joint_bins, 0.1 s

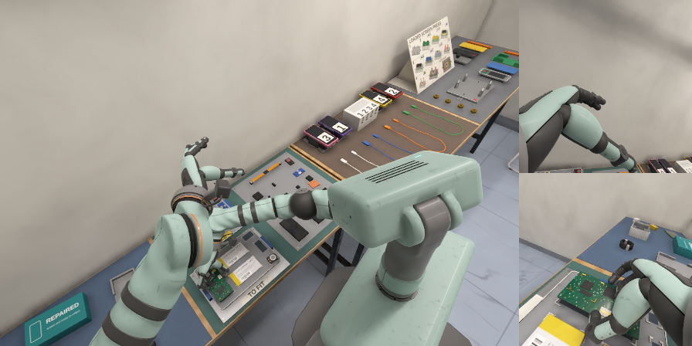R joints 71 3 -56 42 126 -81 -11, 448 136 35, -52 9 -85, 16 99 0, 32, tips 13 10 92, 13 70 92, 5 37 53. L joints 91 75 -31 127 -116 58 -86, 392 47 563, 7 -93 -37, -97 2 -24, 81, tips 13 10 103, 18 -89 104, 3 -89 105. Torso joints 264. Base. Camera 58 286 942, 48 -49 -73, -76 -64 -7

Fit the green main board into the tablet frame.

128 127 128 126 128 127 126 52 128 128 128 128 128 128 128 128 128 128 128 128 128 128 128 128 255 128 128 128 128 128 128 128 128 128 128 128 128 128
